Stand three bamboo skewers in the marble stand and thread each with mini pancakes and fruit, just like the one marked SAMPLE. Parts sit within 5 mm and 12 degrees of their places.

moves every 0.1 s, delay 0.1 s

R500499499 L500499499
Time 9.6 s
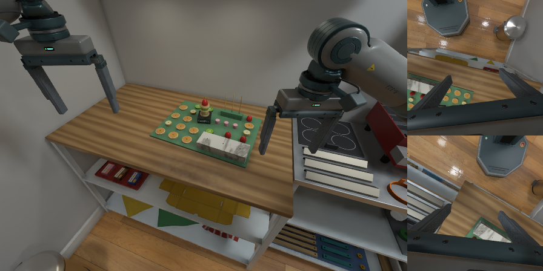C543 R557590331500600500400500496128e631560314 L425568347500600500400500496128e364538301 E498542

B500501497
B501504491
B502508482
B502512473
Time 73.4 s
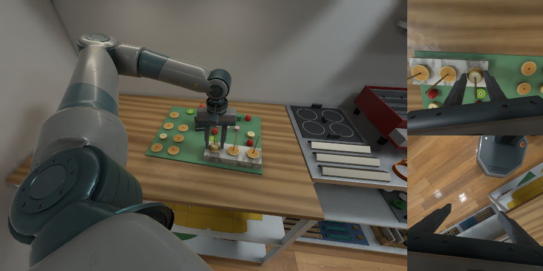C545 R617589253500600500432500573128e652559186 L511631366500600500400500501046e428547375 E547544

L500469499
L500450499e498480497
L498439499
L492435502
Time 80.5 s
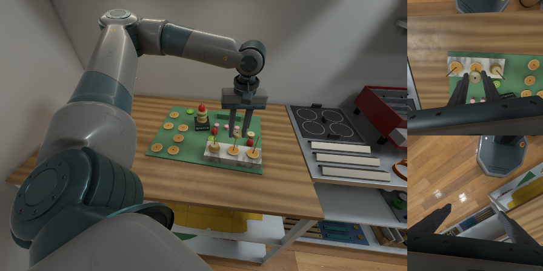C545 R617589253500600500432500573128e652559186 L530612361500600500400500501034e447535378 E547544

L498540501e506515503
L498538501
L499530501
L499521500500500500512
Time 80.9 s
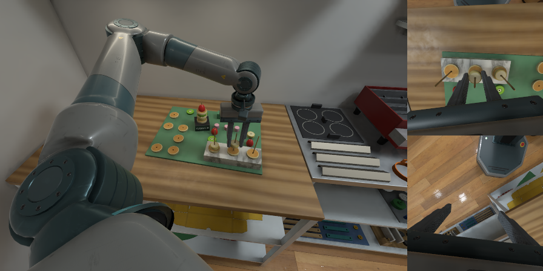C545 R616589253500600500432500573128e652559186 L529626362500600500400500501034e448540379 E547544

hold
hold
L500500499
hold
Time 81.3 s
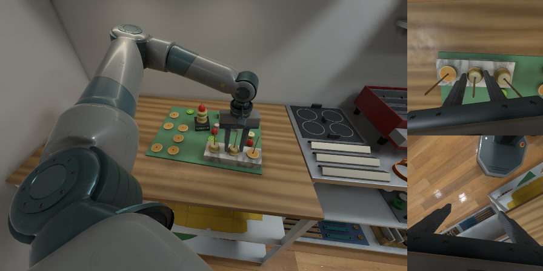C545 R616589253500600500432500573128e652559186 L529631362500600500400500501046e449543380 E547544

hold
L500486501
L502472503
L504454506
L507445509e501477497
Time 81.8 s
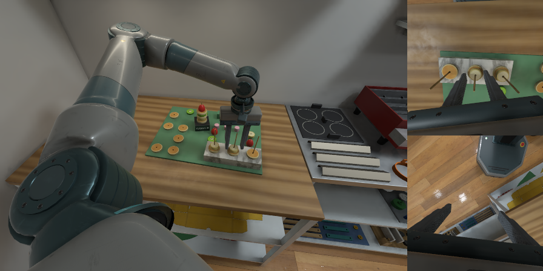C545 R616589253500600500432500573128e652559186 L530626363500600500400500501046e449542380 E547544

L513447516e507475497
L519458523
L525486530
L528514536
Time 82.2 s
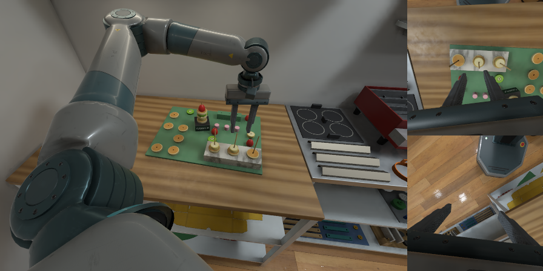C545 R617589253500600500432500573128e652559186 L535610369500600500400500501046e450534379 E547544

L530534539
L530541540
L530543539e536519503
L530542538
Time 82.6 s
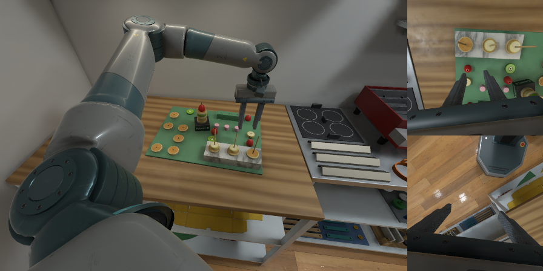C545 R616589253500600500432500573128e652559186 L545620382499600499400499501046e460538380 E547544

L526536533502500499500
L520528526
L512517516
hold
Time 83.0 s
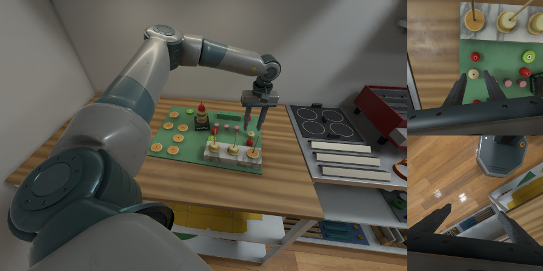C545 R616589253500600500432500573128e651559186 L553632392499600499400499501046e471544380 E547544

L501502502
hold
L499500499
hold
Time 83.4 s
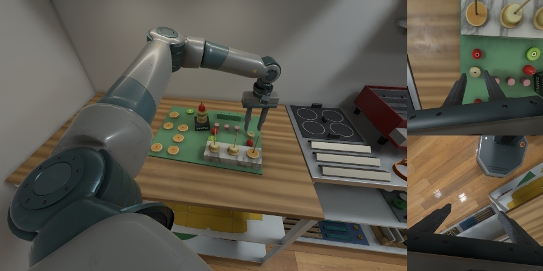C545 R616589253500600500432500573128e652559186 L554633394500600500400500501046e472545380 E547544

hold
L499511499
L499523499
L499528499
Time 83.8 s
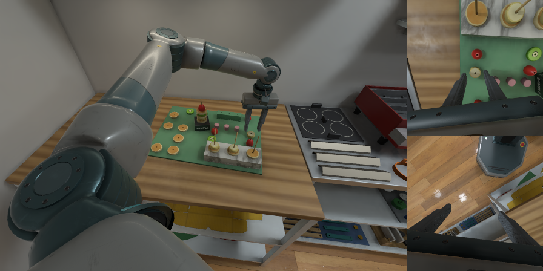C545 R616589253500600500432500573128e652559186 L554635394500600500400500501046e472545381 E547544

L500524500
L500514499
hold
hold
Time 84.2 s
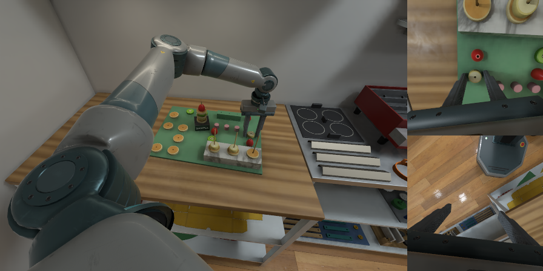C545 R616589253500600500432500573128e652559186 L554643394500600500400500501046e473550380 E547544

L499499499500500500486
hold
hold
hold
L500499499500500499497
